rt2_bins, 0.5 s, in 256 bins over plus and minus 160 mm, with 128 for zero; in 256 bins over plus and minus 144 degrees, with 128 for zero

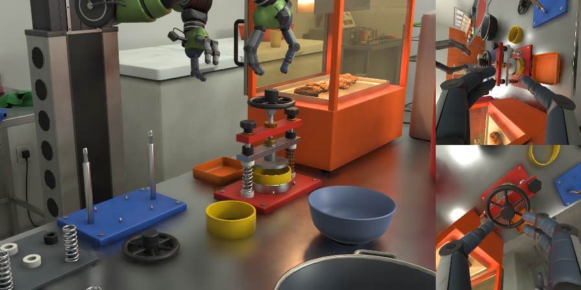R 570 56 305, 0 0 -100, -51 -86 0, 44, tips 0 -31 145, 12 30 146, -12 30 146. L 322 109 272, 75 -43 -50, -55 2 -84, 40, tips 0 29 145, 12 -28 146, -12 -28 146. Base. Camera 1282 -932 488, -63 72 -29, 75 66 0

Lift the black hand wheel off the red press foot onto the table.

0 128 130 107 128 128 128 165 128 128 128 128 128 128 128 128 128 128 128 128 128 128 128 174 128 128 128 128 128 128 128 128 128 128 128 128
